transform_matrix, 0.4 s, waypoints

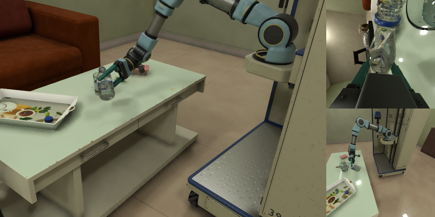R 547 -651 109, 93 4 -37, -37 6 -93, 54. Camera 1264 295 630, -67 -57 -47, -67 74 6
matrix: 0.017 -0.368 0.930 0.547 -0.998 0.055 0.040 -0.651 -0.066 -0.928 -0.366 0.109; gripper: 0.054

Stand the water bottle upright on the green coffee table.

matrix: 0.016 -0.443 0.896 0.546 -0.998 -0.063 -0.013 -0.653 0.062 -0.894 -0.443 0.102; gripper: 0.052
